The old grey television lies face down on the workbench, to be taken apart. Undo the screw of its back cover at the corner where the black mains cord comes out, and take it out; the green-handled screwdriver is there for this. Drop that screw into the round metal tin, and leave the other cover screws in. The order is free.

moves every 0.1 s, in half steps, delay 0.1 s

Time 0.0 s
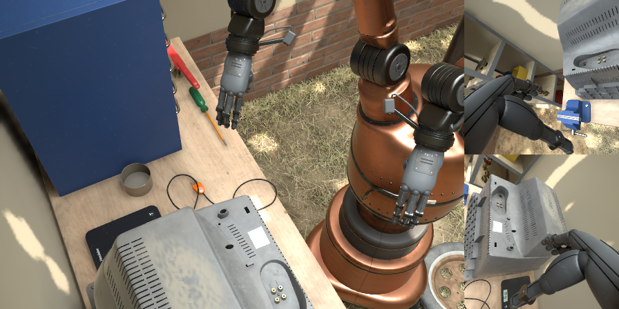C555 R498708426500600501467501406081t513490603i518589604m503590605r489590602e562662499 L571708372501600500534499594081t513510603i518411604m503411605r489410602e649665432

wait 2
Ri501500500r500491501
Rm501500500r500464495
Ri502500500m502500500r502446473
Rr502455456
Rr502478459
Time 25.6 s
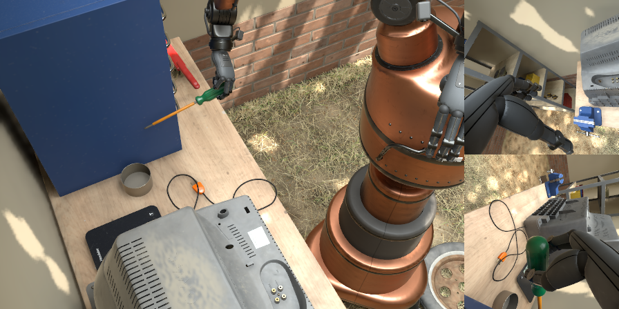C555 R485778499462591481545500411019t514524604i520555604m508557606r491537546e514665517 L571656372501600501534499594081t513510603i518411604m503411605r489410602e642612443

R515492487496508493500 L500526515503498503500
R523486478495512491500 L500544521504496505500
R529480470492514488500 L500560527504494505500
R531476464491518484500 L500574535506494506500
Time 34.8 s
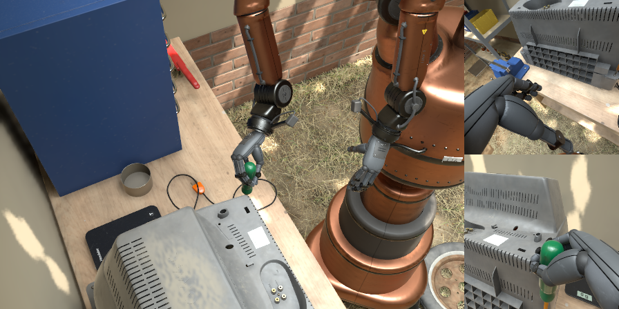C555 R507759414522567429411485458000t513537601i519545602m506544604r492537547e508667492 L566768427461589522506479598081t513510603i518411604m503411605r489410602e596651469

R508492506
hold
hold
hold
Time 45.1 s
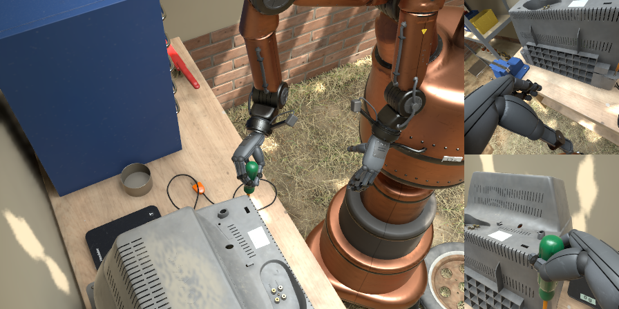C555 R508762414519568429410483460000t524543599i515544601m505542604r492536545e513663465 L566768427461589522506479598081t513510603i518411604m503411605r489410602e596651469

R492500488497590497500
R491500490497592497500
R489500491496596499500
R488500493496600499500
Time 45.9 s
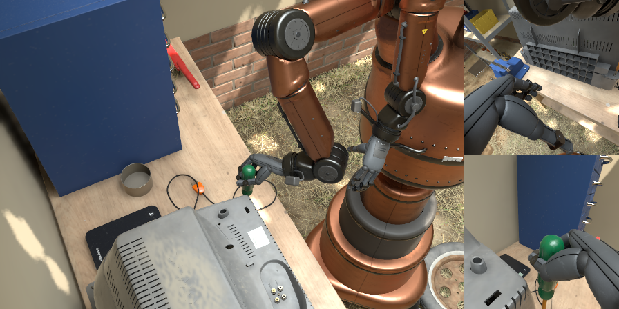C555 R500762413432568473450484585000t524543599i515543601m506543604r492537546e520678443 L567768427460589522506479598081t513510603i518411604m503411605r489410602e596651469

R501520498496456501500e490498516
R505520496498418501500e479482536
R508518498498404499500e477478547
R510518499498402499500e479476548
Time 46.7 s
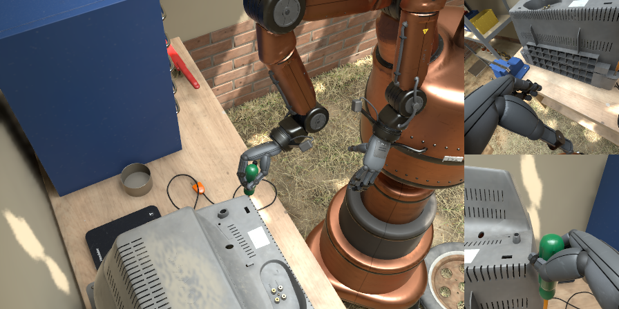C555 R506763412495568427402483491000t525543598i515543601m506542604r492537547e514665460 L567768427460589522506479598081t513510603i518411604m503411605r489410602e596652469

R507516515499410498500e496498514
R505516515499410498500e500508492
R504516513501408496500e496522493
R501516516503406497500e494538487
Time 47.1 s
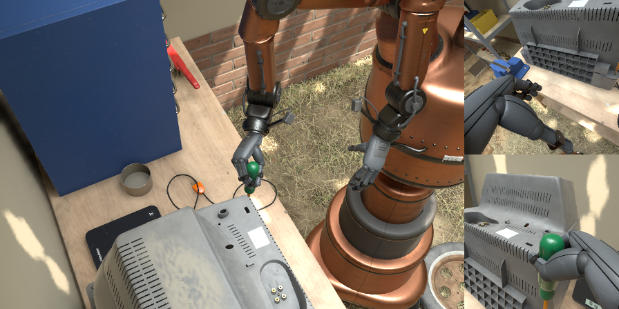C555 R510763415542567439429482432000t525543598i515543601m506542604r492537546e514664462 L567768427460589522506479598081t513510603i518411604m503411605r489410602e596652469

R498516520503404497500e496552474
R498514520503402497500
R497514518506398498500
R494514516506396498500
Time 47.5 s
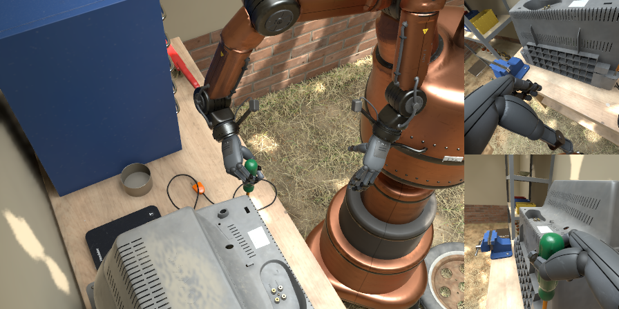C555 R510763420571568481491482402000t527544597i515543601m505542603r492536545e514675456 L567768427460589522506479598081t513510603i518411604m503411605r489410602e596652469

R494514514506402498500t493523485
R493514512506414500500
R493514511506424500500
R497512509508448500500
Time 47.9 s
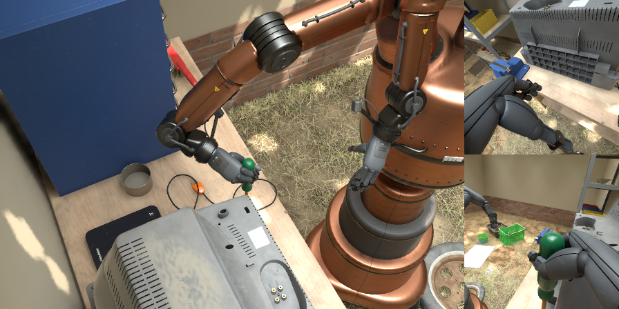C555 R507763423567568528553482417000t527544598i515543601m505542603r492536545e516695449 L567768427460589522506479598081t513510603i518411604m503411605r489410602e596652469

hold
hold
hold
R500506506
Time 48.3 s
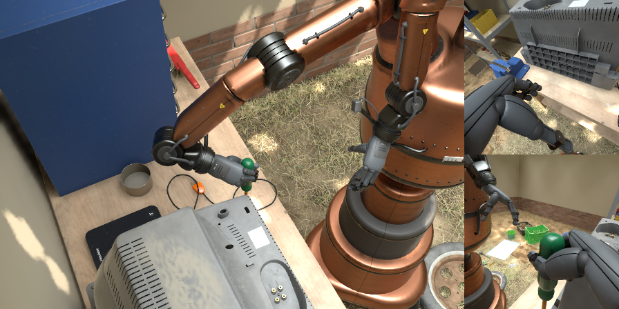C555 R507763424562568538564483425000t527544598i515543601m505542603r492536545e517698448 L567768427460589522506479598081t513510603i518411604m503411605r489410602e596652469

R501500504504500501500
R502498501504528501500
R506500500504558499500
R510500499504574499500
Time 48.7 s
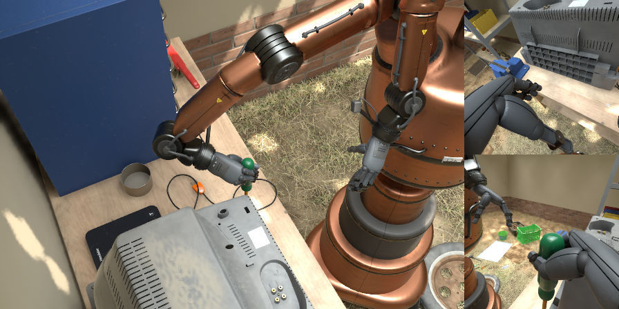C555 R508763423570567524546483413000t526544598i515543601m505542603r492536546e515689450 L566768427461589522506479598081t513510603i518411604m503411605r489410602e596651469

R511500495502588499500t494524483
R512500490502602499500
R509500489502608499500
R506500486501610498500
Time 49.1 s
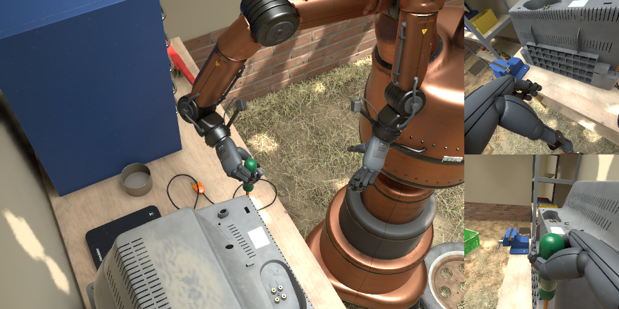C555 R510763419568567471476483404000t526543598i515543601m505542604r492537546e513669459 L566768427461589522506479598081t513510603i518411604m503411605r489410602e596651469

R502500487501602498500e497454545
R503500489501594498500e499474530
R500500487499590498500e502490501
R496500487499590498500e506504477
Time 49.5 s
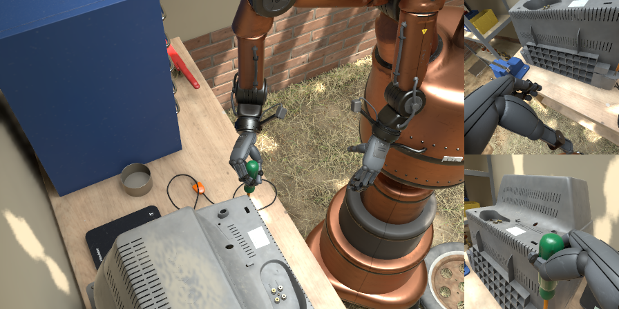C555 R509763415532567433418484445000t526543598i515543601m505542604r492537546e513663464 L566768427461589522506479598081t513510603i518411604m503411605r489410602e596651469

R495500485499590498500e509516462
R494500487499590498500e512522450
R492500488499590498500e518530442
R489500491498592499500t496525482i502491496m498483488
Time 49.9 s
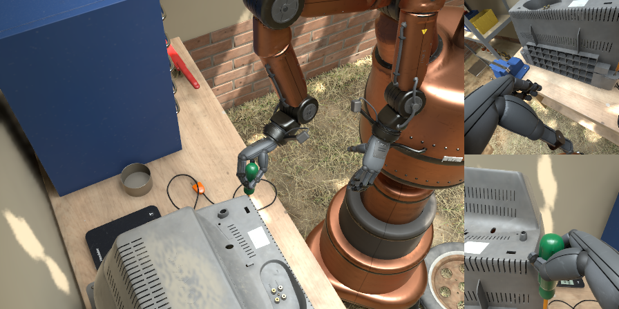C555 R505763412483568428402484508000t526543598i515543601m506542604r492537546e516667455 L566768427460589522506479598081t513510603i518411604m503411605r489410602e596651469

R488500493498596499500
R486500494498602499500
R485500498498608499500
R488504502498598499500e514550464
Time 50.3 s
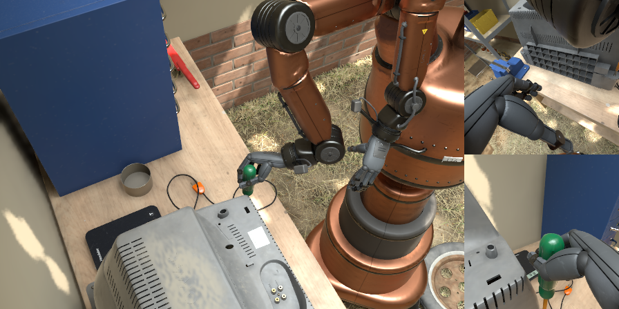C555 R501763413444567452426484565000t527543598i519543601m506542604r492537546e519672446 L567768427460589522506479598081t513510603i518411604m503411605r489410602e596651469

R494514500499556498500e504544484
R500520500500508500500e499526496
R504520501500456500500t493525483
R508520498500418500500e484484530
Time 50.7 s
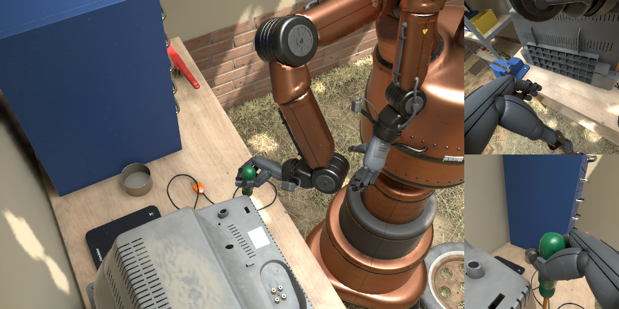C555 R501763413435567463439484578000t527543598i519543601m506542604r492537547e520677443 L567768427460589522506479598081t513510603i518411604m503411605r489410602e596652469

R508518500500404500500e481478539
R509518502499402498500e482478543
R509518503499404498500e479480548
R512518505501406498500
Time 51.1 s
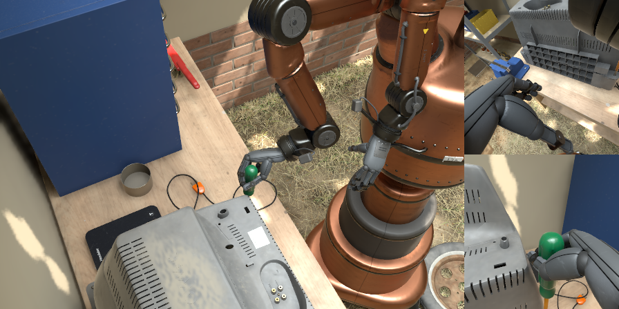C555 R504763412470567432405484526000t528543598i519543601m506542604r492537546e517670450 L567768427460589522506479598081t513510603i518411604m503411605r489410602e596652469

R511516507499406498500
R511516509499406498500
R510516512499406498500
R506516513499406498500
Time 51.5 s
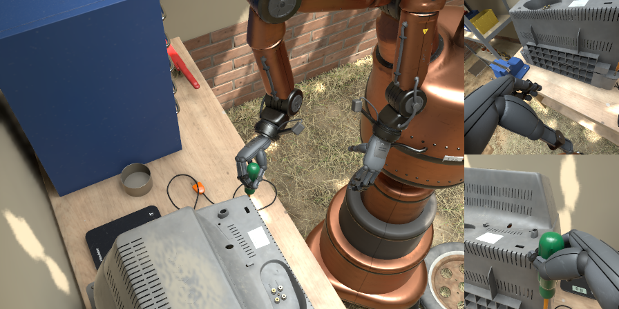C555 R509763414524567430413483454000t528544598i519542601m505542603r492536545e513664463 L567768427460589522506479598081t513510603i518411604m503411605r489410602e596652469

R503516516501402498500e491522511
R501516516501400498500e495536485
R499516517501398498500
R498516515503396497500
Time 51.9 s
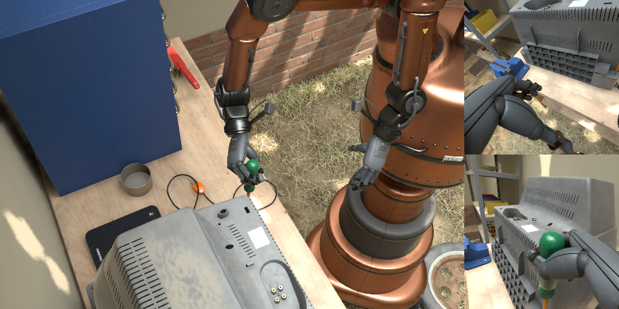C555 R510763418563568462464483408000t529544598i519542601m505541603r492536545e512668462 L567768427460589522506479598081t513510603i518411604m503411605r489410602e596651469

R496516516504394499500
R494516514504394499500
R491514513504402499500
R493514511504414499500
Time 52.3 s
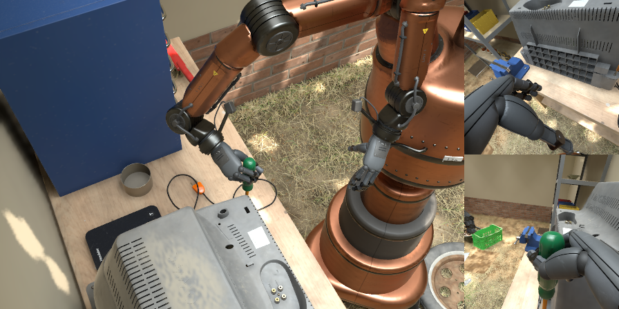C555 R508763422573568509527484405000t529544598i519542601m505542603r492536544e513680455 L567768427460589522506479598081t513510603i518411604m503411605r489410602e596652469

R494514508504422499500
R498514507504446499500
hold
R501514504502490499500
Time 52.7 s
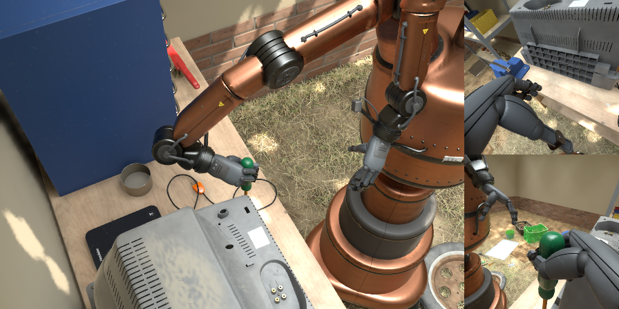C555 R507763424563568539564484425000t529544598i519542601m505542603r492536544e517698449 L567768427460589522506479598081t513510603i518411604m503411605r489410602e596652469

hold
hold
R503506503
R503500503502502499500
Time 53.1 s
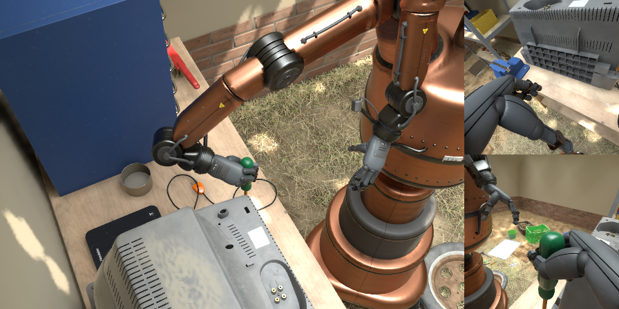C555 R507763424562568539565484425000t529544598i519542601m505542603r492536545e517699449 L567768427460589522506479598081t513510603i518411604m503411605r489410602e596652469

R504498499502528499500
R508500498502556499500
R511500497500574500500
R513500494500590500500
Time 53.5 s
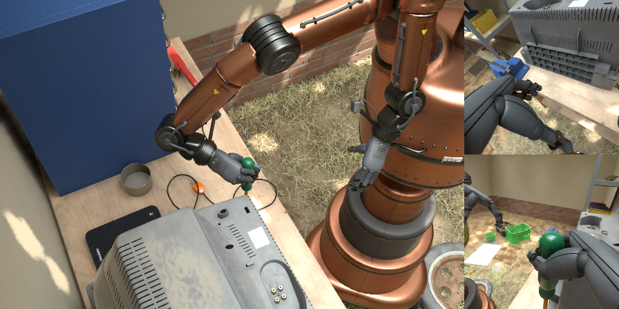C555 R508763422573567514533484407000t528544598i519542601m505542603r492536545e514684453 L566768427461589522506479598081t513510603i518411604m503411605r489410602e596651469

R512500490500602500500
R509500487498608499500
R506500486498608499500
R502500487499600498500e496458549
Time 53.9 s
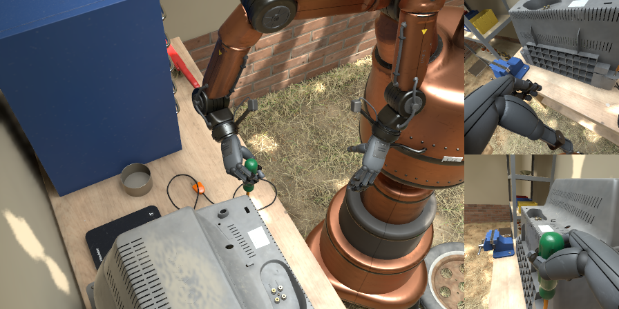C555 R510763418565567464465484408000t528544598i519542601m505542603r492536545e513669461 L566768427461589522506479598081t513510603i518411604m503411605r489410602e596651469

R502500487499590498500
R500500487499586498500
R496500487499588498500
R494500487499590498500
